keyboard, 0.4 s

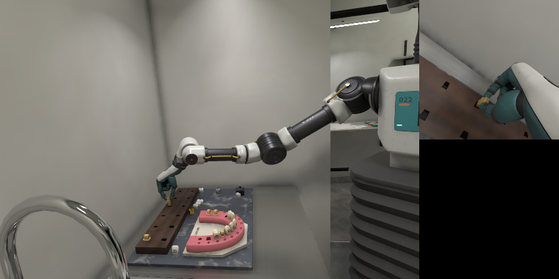R -205 409 949, 0 100 0, -99 0 15, 0, tips 15 37 124, 16 58 125, 7 43 69, -10 40 61, -20 39 55. Base. Camera 486, -2 19 98, 100 9 0

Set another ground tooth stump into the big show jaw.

> d41 r40 s12 q14 middle 0 0 -4 ring 0 1 -4 little -1 1 -2
